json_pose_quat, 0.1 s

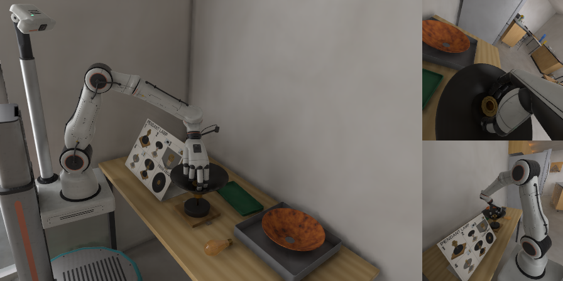R 517 -259 169, 0 6 -100, -28 -96 -6, 66, tips 21 23 177, 34 110 178, 9 111 178, -14 57 94, -30 56 83. Camera -58 -1252 905, 48 77 -42, 86 -50 8
{"arm": {"position": [0.517, -0.259, 0.169], "rotation": [0.031, -0.989, 0.144, 0.004], "gripper": 0.066, "thumb": [0.021, 0.023, 0.177], "index": [0.034, 0.110, 0.178], "middle": [0.009, 0.111, 0.178], "ring": [-0.014, 0.057, 0.094], "little": [-0.030, 0.056, 0.083]}}

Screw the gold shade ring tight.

{"arm": {"position": [0.517, -0.257, 0.169], "rotation": [0.027, -0.997, -0.078, 0.007], "index": [0.033, 0.111, 0.178], "little": [-0.030, 0.056, 0.084]}}
